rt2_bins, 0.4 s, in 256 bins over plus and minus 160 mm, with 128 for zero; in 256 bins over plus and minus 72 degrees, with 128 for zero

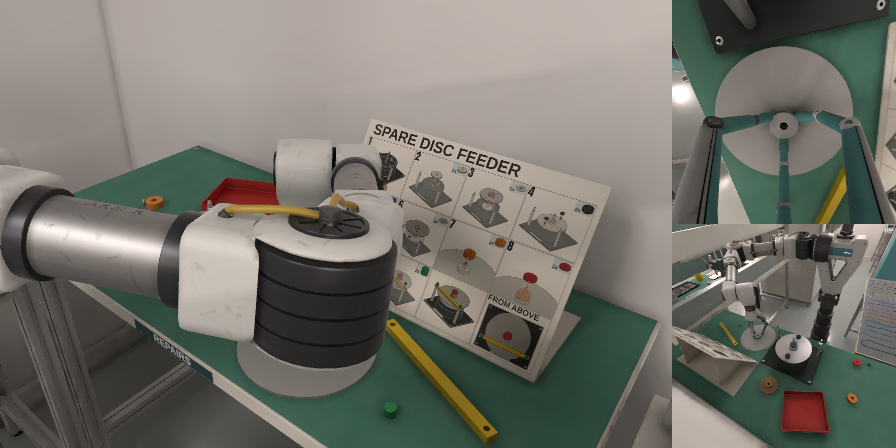R 441 -316 16, -1 0 -100, 76 -65 -1, 36, tips 0 -24 198, 22 13 199, -21 12 199. Base. Camera -64 -774 627, 67 54 -51, 62 -78 0

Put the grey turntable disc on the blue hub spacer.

0 128 131 168 128 128 140 224 128 127 128 129 129 128 127 128 128 128 128 128
